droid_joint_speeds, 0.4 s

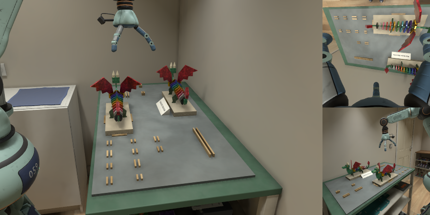R joints -38 18 83 -12 81 -24, 410 263 327, 1 -19 -98, 43 89 -16, 142, tips 0 -101 134, 87 51 134, -88 50 134. Torso joints 310. Base. Camera 425 -735 514, 11 91 -39, 99 -11 1

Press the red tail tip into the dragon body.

done
